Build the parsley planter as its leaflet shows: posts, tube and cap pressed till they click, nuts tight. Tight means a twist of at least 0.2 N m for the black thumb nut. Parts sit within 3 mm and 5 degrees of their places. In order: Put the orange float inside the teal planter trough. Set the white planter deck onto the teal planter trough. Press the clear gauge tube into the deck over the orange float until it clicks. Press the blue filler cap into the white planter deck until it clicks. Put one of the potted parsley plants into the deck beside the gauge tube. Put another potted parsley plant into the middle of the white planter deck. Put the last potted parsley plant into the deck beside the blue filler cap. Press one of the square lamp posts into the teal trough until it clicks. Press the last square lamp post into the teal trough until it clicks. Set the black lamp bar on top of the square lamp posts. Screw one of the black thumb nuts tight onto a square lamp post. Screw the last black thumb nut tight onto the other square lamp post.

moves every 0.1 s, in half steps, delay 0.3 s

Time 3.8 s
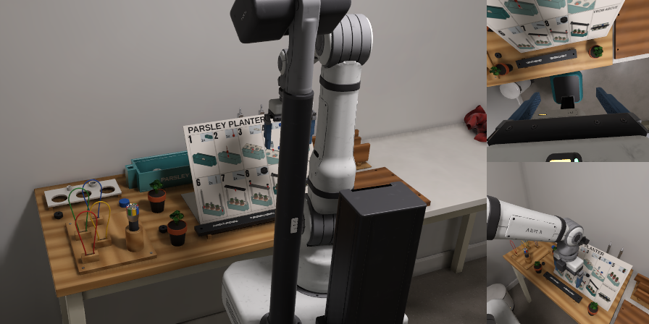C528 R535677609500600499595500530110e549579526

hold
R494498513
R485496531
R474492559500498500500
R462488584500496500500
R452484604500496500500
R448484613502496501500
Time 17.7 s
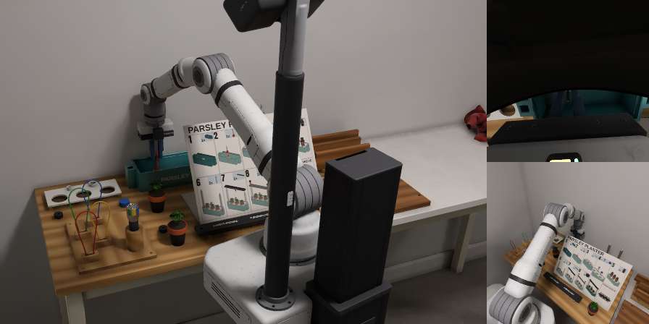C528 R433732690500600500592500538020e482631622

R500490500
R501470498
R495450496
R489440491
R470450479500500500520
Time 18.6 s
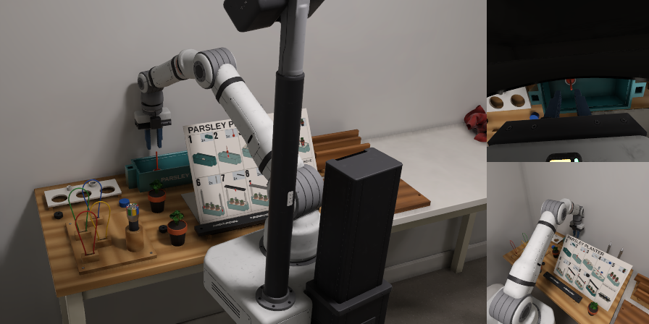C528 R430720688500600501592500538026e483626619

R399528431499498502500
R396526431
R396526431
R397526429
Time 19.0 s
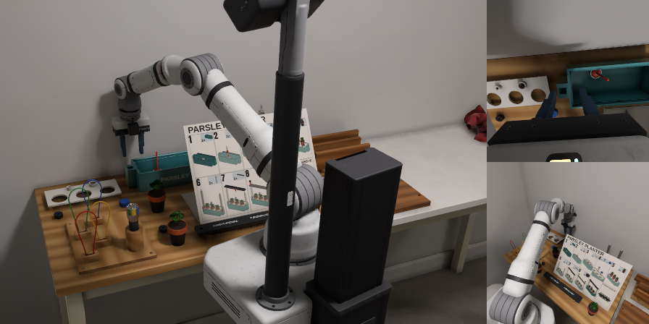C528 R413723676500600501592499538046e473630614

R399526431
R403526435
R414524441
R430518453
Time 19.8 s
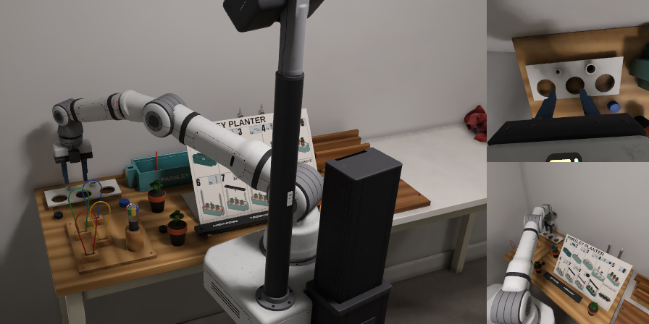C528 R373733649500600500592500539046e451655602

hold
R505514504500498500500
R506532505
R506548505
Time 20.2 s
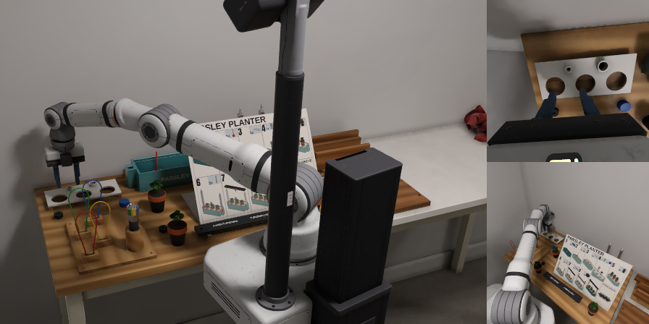C528 R369734646500600500592500539046e449660600

R506550502
R503544500
R500534500
R499518502
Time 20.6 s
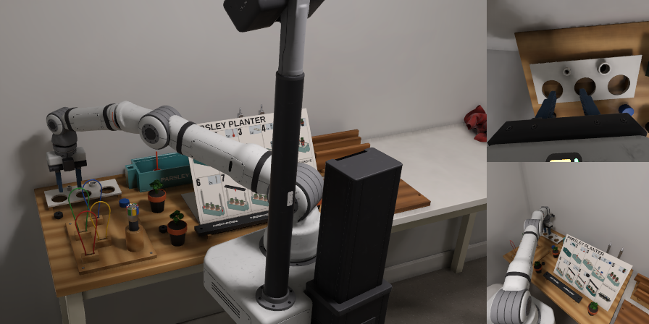C528 R370740647500600500592500540046e449662601

hold
hold
R501498498500500500460
R501500498500500500460
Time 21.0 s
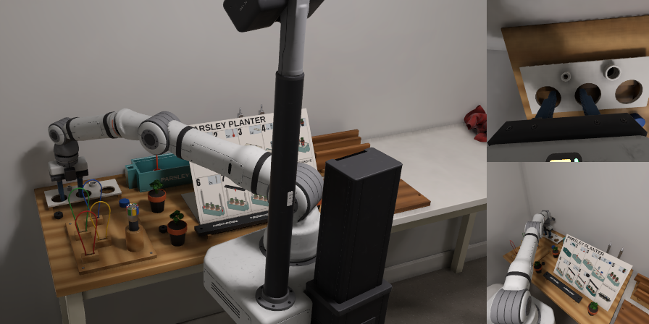C528 R371748647500600500592500540046e449666602

R500500500500500500460
R500498500500500500460
R500500500500500500467
hold
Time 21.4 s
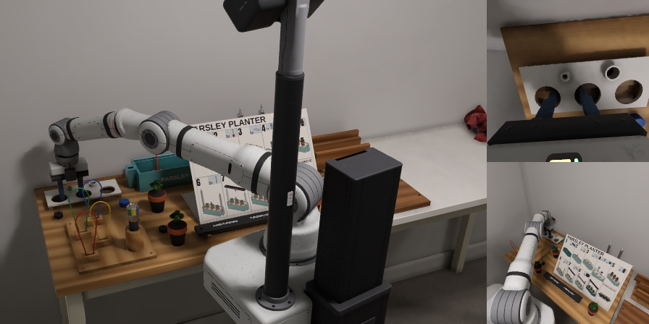C528 R371748647500600500592500540042e449665602

hold
hold
R500480500
R503458500
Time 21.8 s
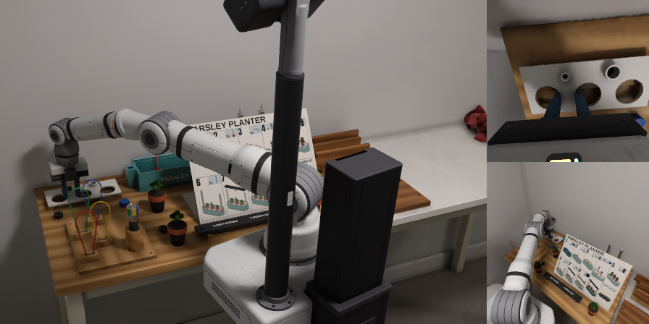C528 R371748647500600500592500540025e449666602

R510430504
R523414510
R545410521
R569418533
R590436543
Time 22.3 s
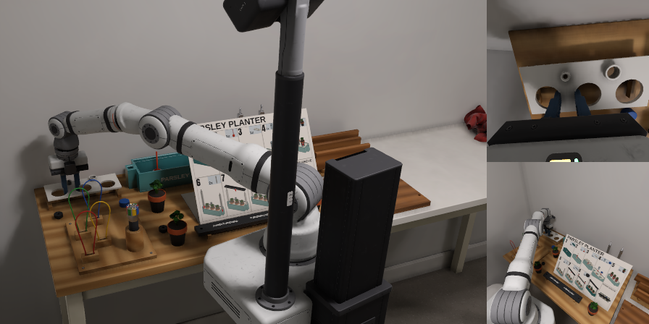C528 R372740648500600500592500540025e450660601

R600452547
R604468551498502499500
R606476552
R609486552501502498500
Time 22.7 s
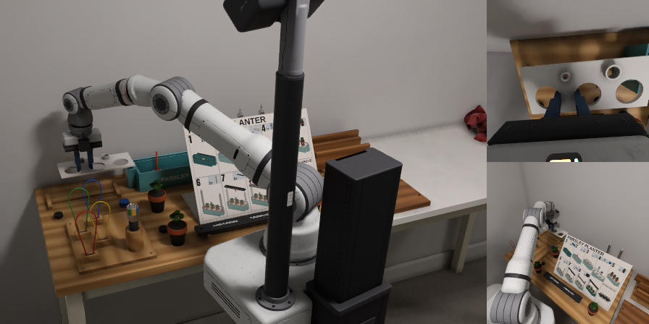C528 R384724654499600500592501540025e459639603

R609492552
R609502552
R606508552
R597512547
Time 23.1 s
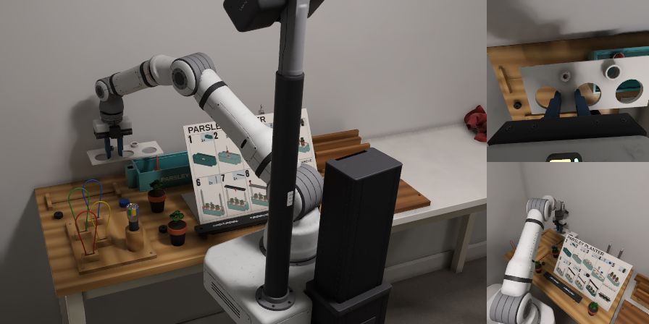C528 R406719665499600500592501539025e472625607

R582512539
R560512528
R537508519
R519504509
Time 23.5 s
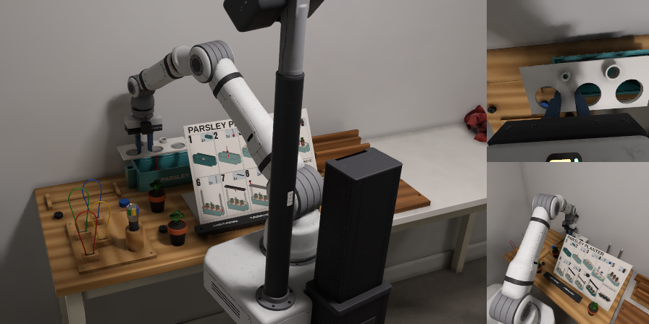C528 R428720676499600500592501538025e483619612

hold
hold
hold
R498512499500502500500
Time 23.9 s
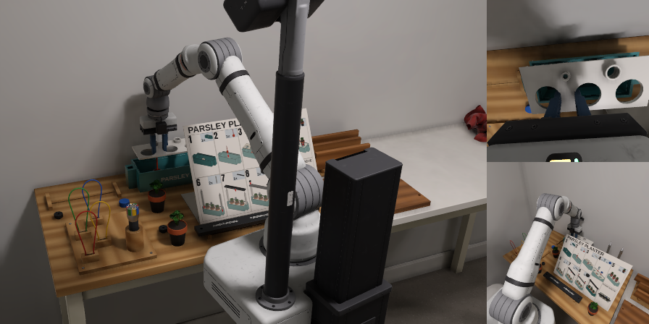C528 R437722680500600500592500538025e487618615

R500528497
R501538498
R500536500
R500534500
R500530500
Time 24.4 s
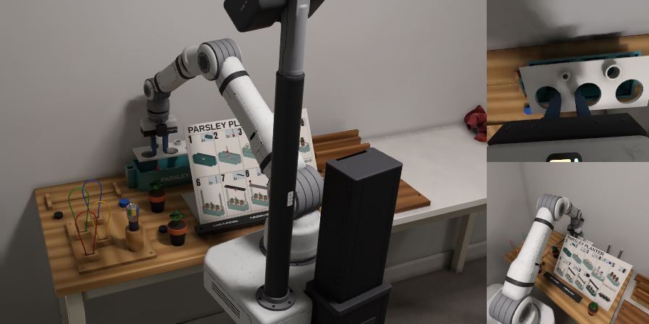C528 R437725680500600500593500538025e486619615

R500528500
R500522500
R500512500
hold
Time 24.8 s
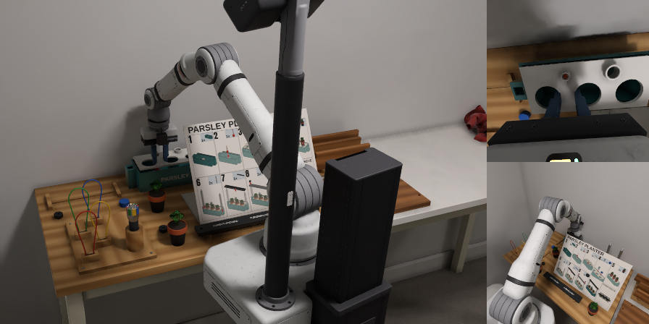C528 R437732680500600500593500538025e485622617

hold
hold
R500502500500500500517
hold
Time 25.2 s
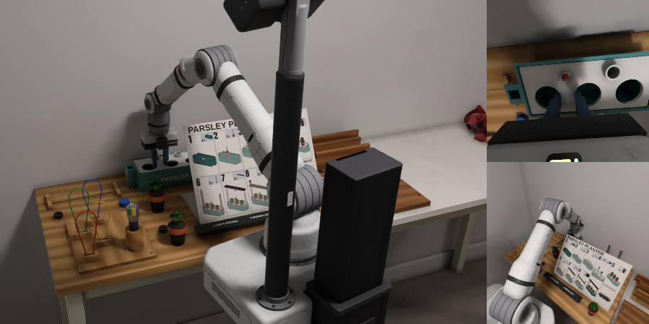C528 R437735680500600500593500538025e484624618

hold
hold
hold
hold
R500488500
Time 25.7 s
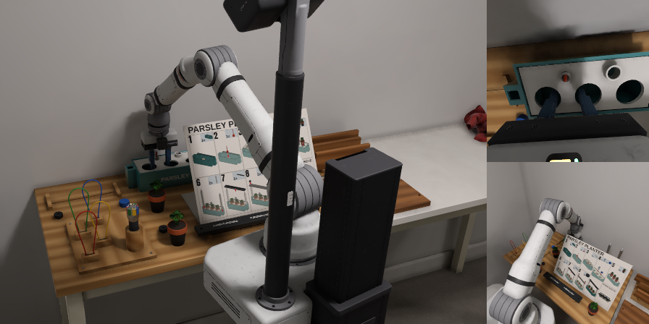C528 R437736680500600500593500538042e484624618

R501468498
R509442502500498500500
R525422508501492498500
R551414518503482500500
R579420528503472503500
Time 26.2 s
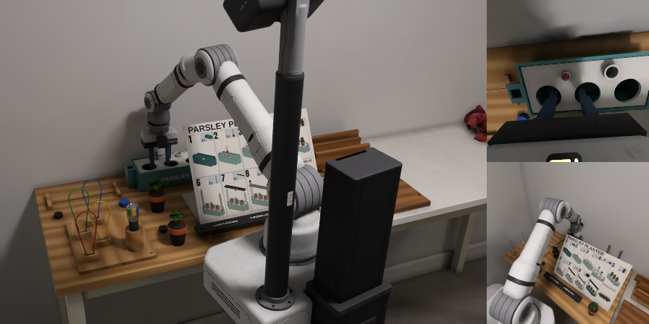C528 R437733680500600500593500538042e485623618

R597426534503464503500
R602430538504462501500
R600430537504462501500
R602428535504462501500
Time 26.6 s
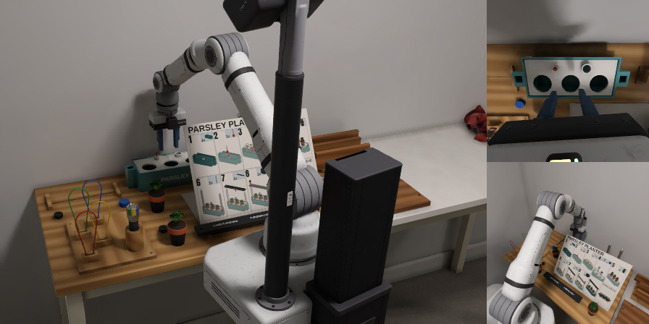C528 R447717683499600502587500549042e493613614

R603430537503460503500
R603430537503460503500
R603434537503462503500
R606438536503460503500
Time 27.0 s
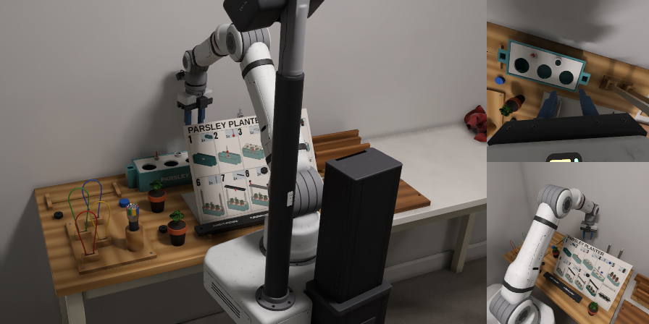C528 R468702691496600504571500571042e506604612

R610448537503458503500
R613458540503456503500
R618476541502456501500
R619496542502456501500
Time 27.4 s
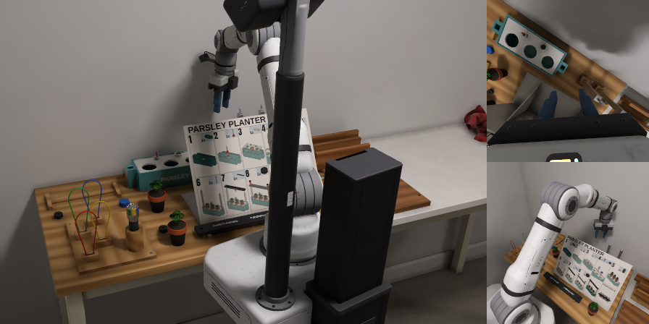C528 R489688699492600504548500588042e518600611

R616522540500456500500
R609546539500458500500
R593572533500464500500
R573596526500474500500
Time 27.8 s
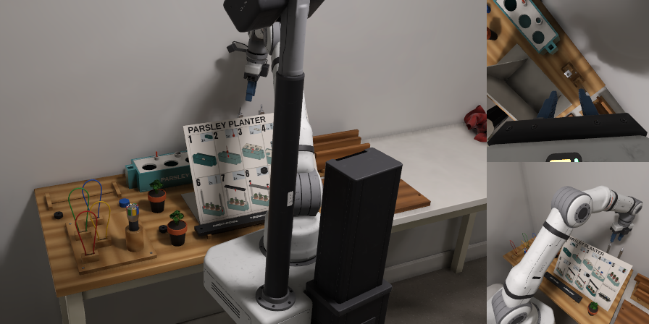C528 R514682708488599502518500598042e529603616

R548614518501482498500
R528624511501490498500
R515622505501496498500
R504612501
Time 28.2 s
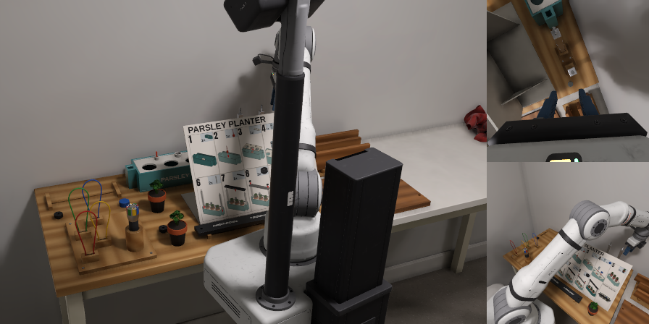C528 R533696715487599499492500600042e537612626

R500590500
R500562500
R500536500
hold
